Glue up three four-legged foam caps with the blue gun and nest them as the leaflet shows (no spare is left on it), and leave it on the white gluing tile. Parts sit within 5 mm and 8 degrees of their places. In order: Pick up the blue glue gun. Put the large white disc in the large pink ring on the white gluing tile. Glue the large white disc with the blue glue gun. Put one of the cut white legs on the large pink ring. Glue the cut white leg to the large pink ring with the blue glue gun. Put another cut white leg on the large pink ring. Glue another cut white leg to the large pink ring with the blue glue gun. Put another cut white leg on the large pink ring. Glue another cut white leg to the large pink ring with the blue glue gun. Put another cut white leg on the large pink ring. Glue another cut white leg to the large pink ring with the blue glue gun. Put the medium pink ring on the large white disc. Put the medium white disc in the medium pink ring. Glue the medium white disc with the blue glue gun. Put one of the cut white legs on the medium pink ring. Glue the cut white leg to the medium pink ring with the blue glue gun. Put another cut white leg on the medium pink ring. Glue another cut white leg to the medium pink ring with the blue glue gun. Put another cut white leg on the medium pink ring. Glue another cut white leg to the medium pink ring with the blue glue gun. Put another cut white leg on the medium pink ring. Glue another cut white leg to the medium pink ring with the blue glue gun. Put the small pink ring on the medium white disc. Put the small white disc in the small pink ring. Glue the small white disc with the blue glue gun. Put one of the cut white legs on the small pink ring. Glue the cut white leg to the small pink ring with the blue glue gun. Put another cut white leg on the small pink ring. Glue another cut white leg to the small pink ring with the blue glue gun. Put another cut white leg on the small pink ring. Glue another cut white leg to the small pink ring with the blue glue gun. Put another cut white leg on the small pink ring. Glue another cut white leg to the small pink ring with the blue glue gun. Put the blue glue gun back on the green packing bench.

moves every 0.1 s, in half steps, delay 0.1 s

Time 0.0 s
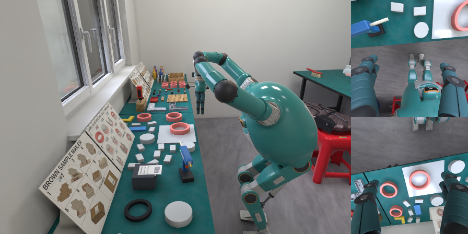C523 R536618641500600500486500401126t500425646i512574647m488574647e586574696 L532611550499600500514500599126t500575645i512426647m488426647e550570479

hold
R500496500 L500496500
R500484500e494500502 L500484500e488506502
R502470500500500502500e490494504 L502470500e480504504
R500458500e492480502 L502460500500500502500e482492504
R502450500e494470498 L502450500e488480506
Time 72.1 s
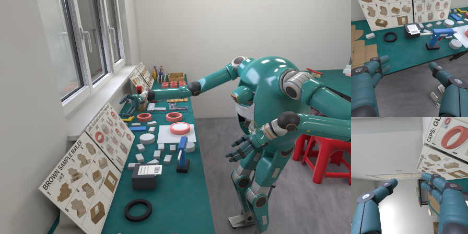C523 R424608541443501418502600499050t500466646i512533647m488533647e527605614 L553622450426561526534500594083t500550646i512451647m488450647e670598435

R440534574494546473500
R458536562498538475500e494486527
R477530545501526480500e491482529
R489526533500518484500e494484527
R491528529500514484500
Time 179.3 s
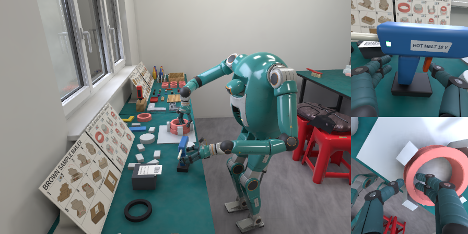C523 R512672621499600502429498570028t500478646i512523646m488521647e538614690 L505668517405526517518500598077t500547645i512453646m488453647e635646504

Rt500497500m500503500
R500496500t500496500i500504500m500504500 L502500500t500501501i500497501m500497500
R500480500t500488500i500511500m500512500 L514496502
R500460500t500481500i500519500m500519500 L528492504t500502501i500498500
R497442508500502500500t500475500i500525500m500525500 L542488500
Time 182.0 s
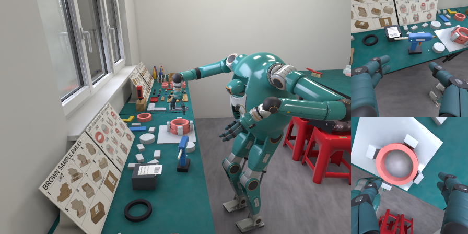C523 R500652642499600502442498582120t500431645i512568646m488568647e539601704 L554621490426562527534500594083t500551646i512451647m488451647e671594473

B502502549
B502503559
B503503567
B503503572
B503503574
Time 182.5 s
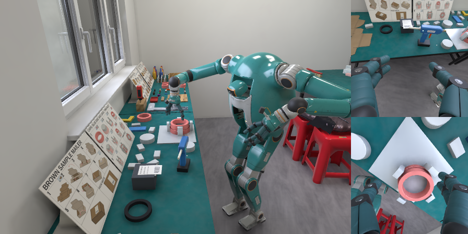C523 R494652613499600502426498567120t500431645i512568646m488568647e521601685 L579621476422562511513500599083t500551646i512451647m488451647e694594483

B503503573
B503503568
B502503560
B502502550
B501502537
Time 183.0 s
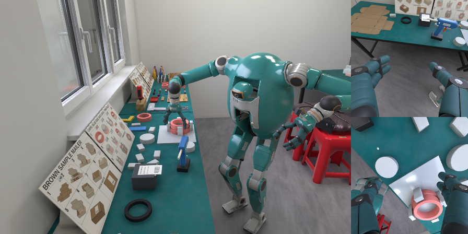C523 R495652581498600501413498549120t500431645i512568646m488568647e503601654 L609622467422562492490500600083t500551646i512451646m488451647e722594503

B501501523
hold
hold
R496502502 B500500500
R477504512500504500500
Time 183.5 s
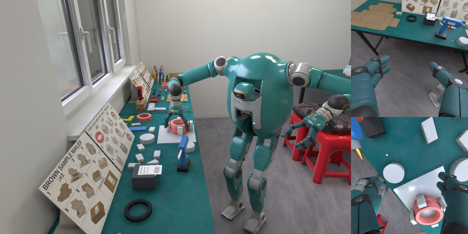C523 R496652570498600501409498542120t500431645i512568646m488568647e499601644 L619622466423562487483500598083t500551646i512451647m488451647e729594510

R454508525500510500500
R427514539498518499500
R408520549498524499500
R398524553498528499500
R393526555500530500500
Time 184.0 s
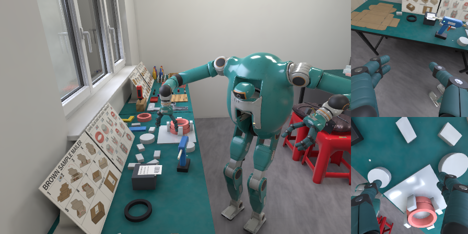C523 R482655578499600501415499552120t500431645i512568646m488568647e499599650 L619622466423562486483500598083t500551646i512451646m488451647e729594510

R392530557499528502500
R393534555499528502500
R406538550500524500500
R420540541500520500500
R447540527499512502500
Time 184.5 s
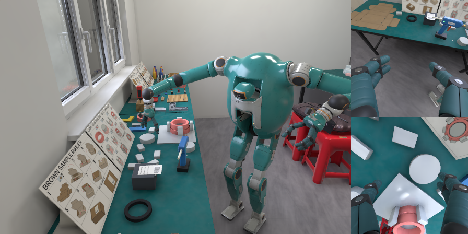C523 R452665594501600500432500574120t500431645i512568646m488568647e500600651 L619621466423562486482500598083t500551646i512451647m488451647e729594510

R469534513
R487520507
hold
hold
hold
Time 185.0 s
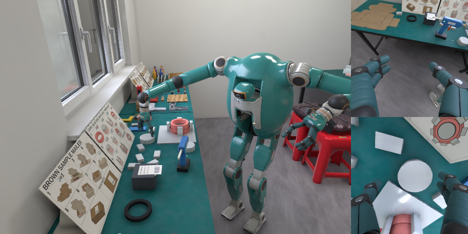C523 R446671597500600500435500576120t500431645i512568646m488568647e500602648 L619621466423562486482500598083t500551646i512451646m488451647e729594510

R498514512
R495528522500502500500
R498536522
R499536514
R499534507
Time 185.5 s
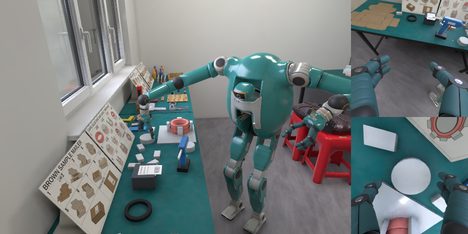C523 R446676600500600500436500577120t500431645i512568646m488568647e501604649 L619622466423562486482500598083t500551646i512451647m488451647e729594510

R500530503
R500520500
R500508500502500501500
hold
Rt500505500i500495500m500496500
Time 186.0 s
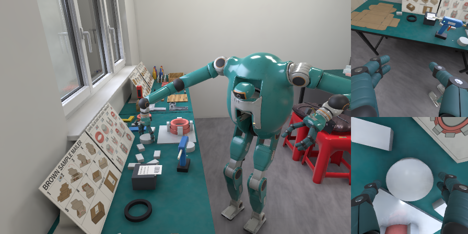C523 R446682601500600500436500576120t500431645i512568646m488568647e502607648 L619621466423562486482500598083t500551646i512451647m488451647e729594510

Rt500513500i500487500m500488500
Rm500488500
Rt500509500i500488500m500488500
Rt500505500i500494500m500495500
Rt500494500i500499500m500499500
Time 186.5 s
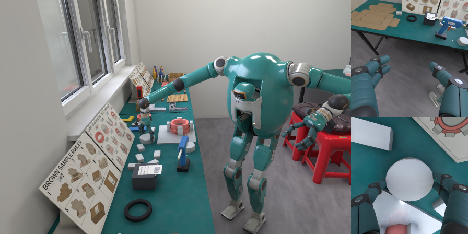C523 R446682601500600500436500577096t500442645i512556646m488556647e502607648 L619622466423562486482500598083t500551646i512451647m488451647e729594510

Rt500498502i500497501m500498501
Rt500504502i500495501m500495501
Rt500511501i500489500m500489500
Ri500490500
Rt500510500i500490500m500490500
Rm500492500
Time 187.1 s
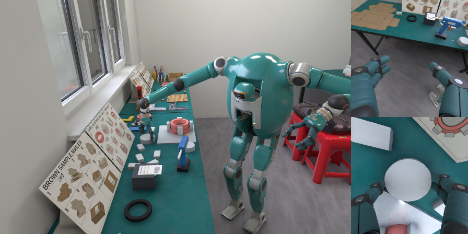C523 R446682601500600500436500577094t500441646i512551647m488552647e502607648 L619622466423562486482500598083t500551646i512451646m488451647e729594510

Rt500511501
R500496500
R500482500e495484506
R499464502
R501446498498498499500
R508438493
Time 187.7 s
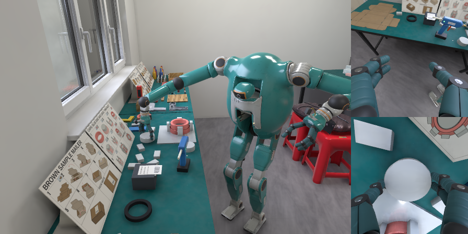C523 R446678601499600500436499576094t500440646i512551646m488552647e501604649 L619621466423562486482500598083t500551646i512451647m488451647e729594510

R517438485500496500500
R525448479500494500500
R523466478
R518478481500496497500
R510490490
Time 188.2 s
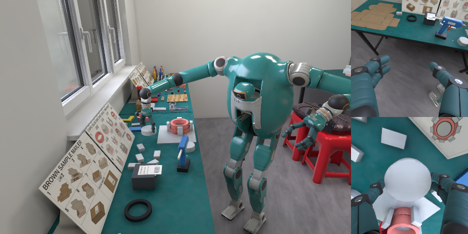C523 R450664597499600500433500574094t500440646i512551646m488552647e500599653 L619622466423562486482500598083t500551646i512451647m488451647e729594510

R504498498500500500500
hold
hold
B500500499
B500500493
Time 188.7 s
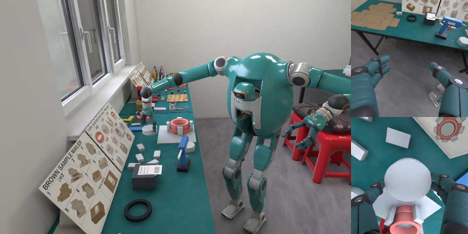C523 R451663596500600500432500574094t500440646i512551646m488552647e500598653 L619621466423562486482500598083t500551646i512451647m488451647e729594510

B499499480
R500500500 B497498465
B496498451
B496498441
B496498434
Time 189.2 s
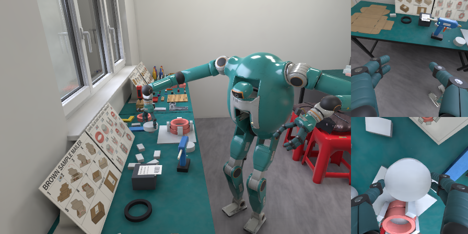C523 R452663614500600500440500580094t500440646i512551646m488552647e506598665 L606622468422562494492500600083t500551646i512451647m488451647e720594501

B496497428
B495497426
B495497427
B495498432
B496498440
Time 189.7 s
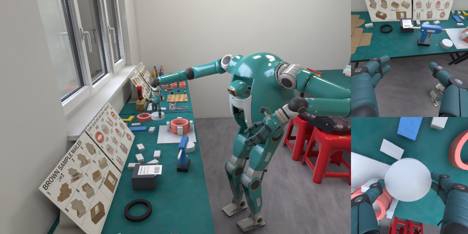C523 R461663656500600500460500592094t500440646i512551646m488552647e528598697 L576622478423562512516500599083t500551646i512451647m488451647e692594482

B497498450
B498498462
B498499475
B499500490
hold
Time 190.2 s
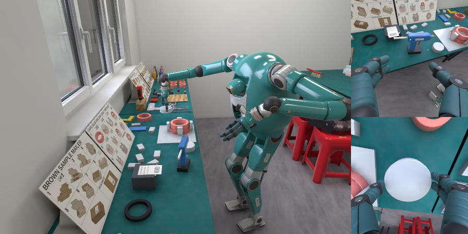C523 R476663689500600499479500598094t500440646i512551646m488552647e546598713 L554622491427562527535500594083t500551646i512451647m488451647e672594474

hold
hold
hold
hold
hold
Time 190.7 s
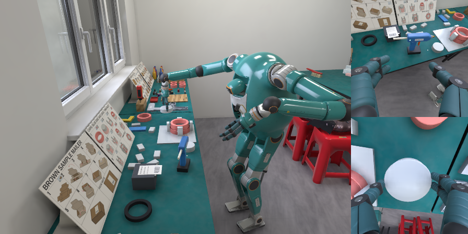C523 R476663689500600500479500598094t500440646i512551646m488552647e546598713 L554621491427562527535500594083t500551646i512451647m488451647e671594474

R507486479500496500500 L488520512501498504500
R517472454500492500500 L472544524502494510500
R527466425500482500500 L458566536505492519500
R535470404500472500500 L449580545506490525500
R539476389500464500500 L440588552506488527500
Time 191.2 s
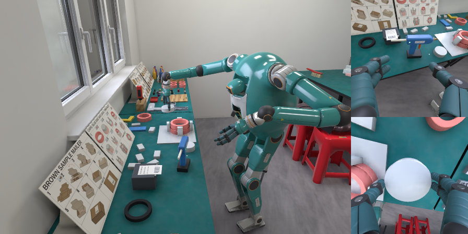C523 R480657677500600500470500595094t500440646i512551646m488552647e546597713 L547632497420554526531500595083t500551646i512451646m488451647e669600475

R540480381500462500500 L433592557508488527500
R540482379500462500500 L429592558508488527500
R543484377498462498500 L427592556506490525500
R543486377498462498500e466508442 L428582550505492521500
R540488379500462500500e465506436 L433566541504492515500
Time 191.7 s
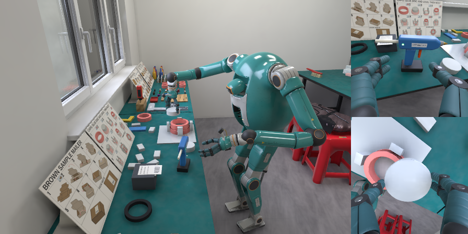C523 R490653648499600500442500581094t500440646i512551646m488552647e540601704 L530653510408533521522500598083t500551646i512451646m488451647e659634492

R541490377500464500500e465510426 L445548530503496509500
R541494377498464500500e468512418 L459530518
R538494378498464500500 L477512507
R538494378500464500500
R538498378500466500500 L502504498
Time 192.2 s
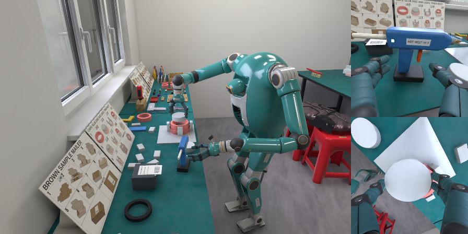C523 R502650612500600499416500554094t500440646i512551646m488552647e531603683 L517664517405526519519500598083t500551646i512451646m488451647e647643501

R539498376498466502500
R537502374498466502500
R533506375500468500500
R527510389500476500500
R521514402500484502500
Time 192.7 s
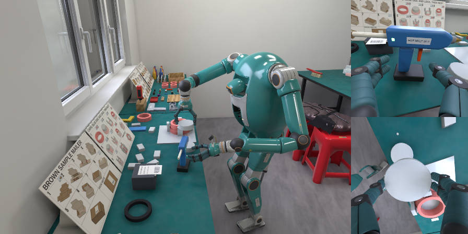C523 R512651579500600499403500526094t500440646i512551646m488552647e528603655 L517664517405526518519500598083t500551646i512451646m488451647e647643501

R513516425500492502500
R506516448498496500500e507492453
R502510476
R499504494
hold
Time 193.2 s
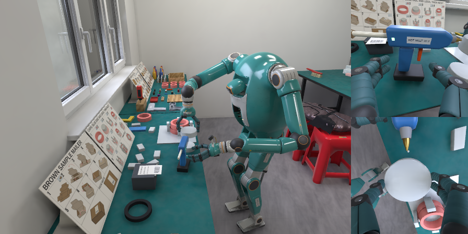C523 R514654565500600499402500520094t500440646i512551646m488552647e531601638 L517664517405526518519500598083t500551646i512451646m488451647e648644501

R500500500
L498502502t500499500i500501500
R498496498500500502500 L483506506500498500500t500495500i500504500m500503500
R496494497 L466508509t500499500i500501500m500500499
R497494493 L460508508t500496500i500503500m500503500
R498498490 L465510507t500501500i500499500m500501500
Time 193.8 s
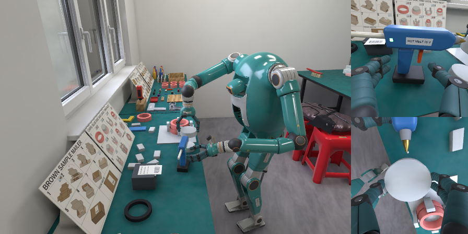C523 R514653564499600499402499520094t500440646i512551646m488552647e530601638 L513665518405526518518500598078t500548646i512453646m488452647e644645504

R499500492502500500500 L471510506m500500501
L475506502m500499500
R500500500 L480504497
L487502494
L495502493
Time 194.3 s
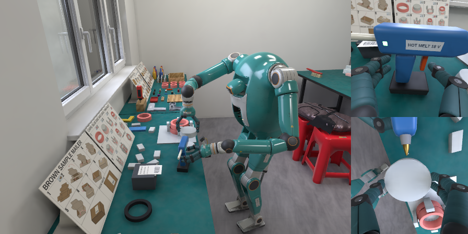C523 R514653563499600499402499520094t500440646i512551646m488552647e531600636 L506667519405526518518500598079t500549646i512452646m488452647e636646504

hold
hold
Lt500496500i500504500m500504500
Lt500495500i500505500m500505500
Li500505500m500505500
Lt500502500i500505500m500505500
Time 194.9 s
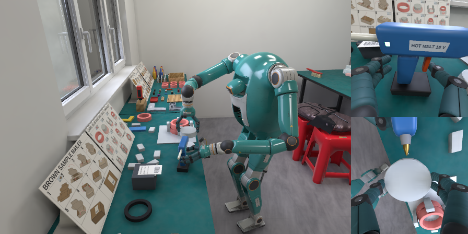C523 R514653563498600499402499520094t500440646i512551646m488552647e531600636 L505667518405526518518500598077t500547646i512454646m488453646e636645504

Li500505500m500505500
Li500505500m500505500
Li500505500m500505500
Li500505500m500505500
Li500505500m500505500
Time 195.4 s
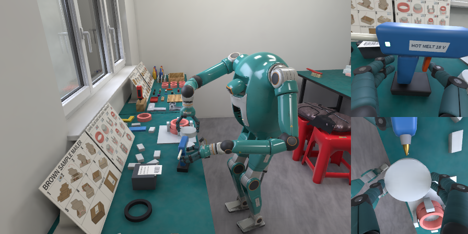C523 R514653563498600499402499520094t500440646i512551646m488552647e531600636 L505667518405526518518500598070t500548646i512462646m488461647e636646504

Li500505500m500505500
Li500505500m500505500
Li500505500m500505500
Li500505500m500505500
Li500505500m500499500
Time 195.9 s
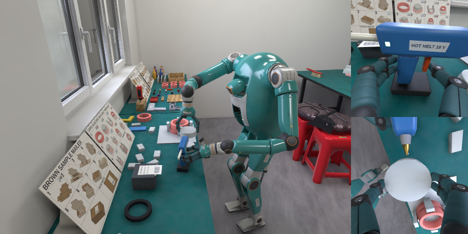C523 R513653563498600499402499520094t500440646i512551646m488552647e531600636 L505667518405526518518500598063t500548646i512468647m488467647e636645504

Li500501500m500499500
Lt500491500i500505499m500506499
Lt500480498i500513497m500515497
Lt500471495i500521494m500522494
L500500502i500522494m500522494
Lt500475493i500525492m500526492
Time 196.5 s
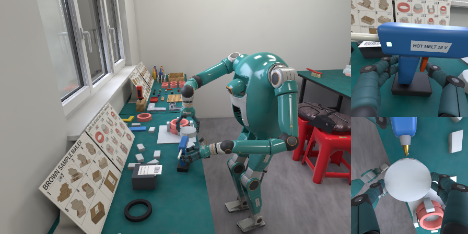C523 R513653563499600499402499520094t500440646i512551646m488552647e531600636 L505667517405526517518500598051t500540646i512473646m488471646e635645503

hold
Lm500525493
Lt500474493m500524493
Lt500480496i500517495m500518495
Lt500493499i500506499m500506499
Lt500501500i500499500m500499500
Lt500502500i500498500m500498500
Lt500502500i500497500m500497500
Lt500501500i500497500m500497500
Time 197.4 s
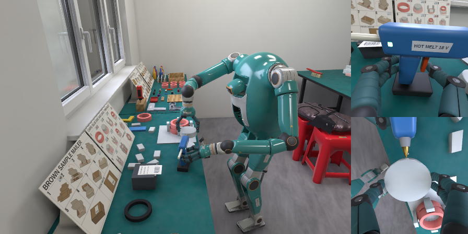C523 R514653563498600499402499520094t500440646i512551646m488552647e531600636 L505667518405526518518500598054t500543645i512473647m488471647e636646504

Lt500508500i500482500m500484500
Lt500511500i500477499m500480499
Lt500510500i500483500m500485500
Lt500504500i500494500m500495500
Lt500497500
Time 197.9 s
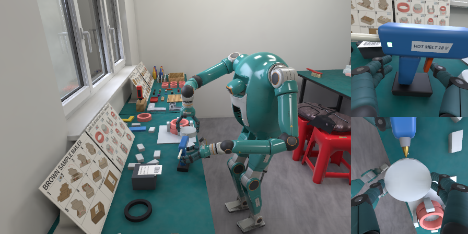C523 R513653563498600499402499520094t500440646i512551646m488552647e531600636 L505667518405526518518500598084t500554645i512453647m488453646e635645504

Lt500493500i500502500
R499500504 Lt500493500
R505500523
R507500546
R506500572498494498500
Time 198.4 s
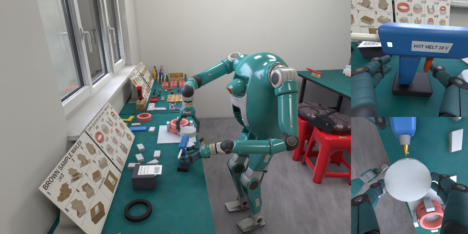C523 R514653565498600499402499520094t500440646i512551646m488552647e530601638 L505667518405526518518500598079t500550645i512453647m488453647e635646504

R499498587498484498500 Lt500497500
R492498598500470500500
R485498603502456500500 Lt500497500
R480498608502446500500 Lt500497500
R475498612502440500500
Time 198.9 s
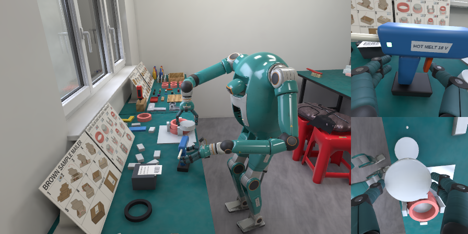C523 R513653588499600498400499499094t500440646i512551646m488552647e528603661 L505667518405526518518500598078t500549645i512453647m488453647e635645504

R474500609502440500500e507474600 Lt500497500
R473500603502442498500
R474502591500448498500 Lt500497500
R478504582500454500500
R482506568500460500500t500512501i500492500 Lt500496500
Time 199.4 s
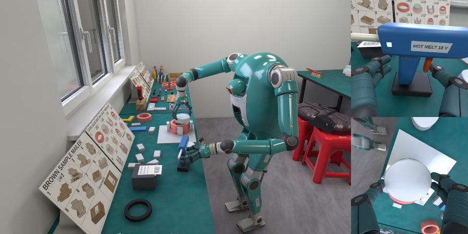C523 R507653614500600499412499453094t500440646i512551646m488552647e531598687 L505667518405526518518500598078t500548645i512453647m488453647e635646504

R484506554502468500500
R486510540502480500500
R491514533502490500500
R495510519500496500500
hold
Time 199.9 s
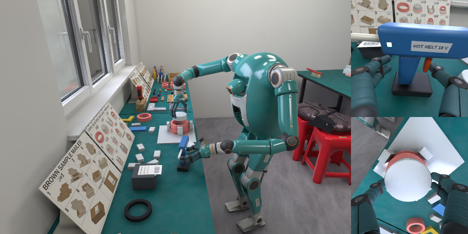C523 R502655630500600499430499429094t500441646i512551646m488552647e535596698 L505667518405526518518500598077t500547645i512453647m488453647e635646504

hold
hold
R502514500
R502528500
R502532500
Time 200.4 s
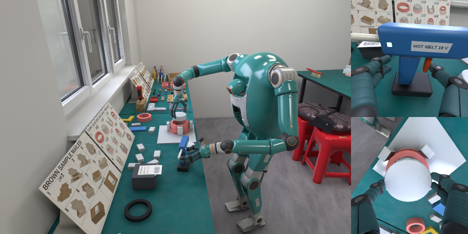C523 R502656631500600498430499429094t500441646i512551646m488552646e535596698 L505667518405526518518500598077t500547645i512453647m488453647e635646504

R500524500
R500518500
R500516500
R500516500 Lt500497501
R500518500500498500500
